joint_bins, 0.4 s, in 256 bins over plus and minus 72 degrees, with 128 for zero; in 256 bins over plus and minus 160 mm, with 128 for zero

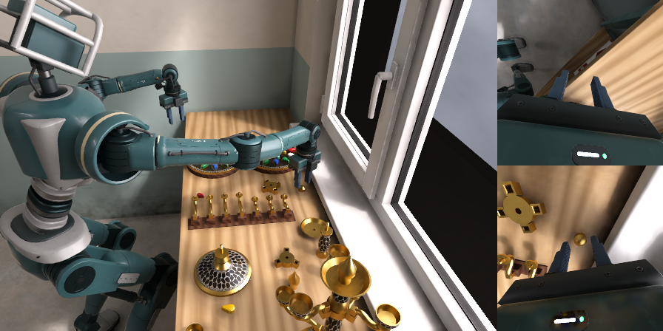R joints 80 44 -92 42 -88 78 -77, 577 -461 729, 0 0 -100, 97 -26 0, 40. L joints 71 26 -65 71 -112 98 117, 566 169 782, 1 0 -100, 98 -22 1, 43. Torso joints 262. Base. Camera -339 -916 1505, 65 50 -57, 61 -79 0

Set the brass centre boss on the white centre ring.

128 128 128 128 128 128 128 92 128 130 129 128 129 128 126 101 128 128 128 128
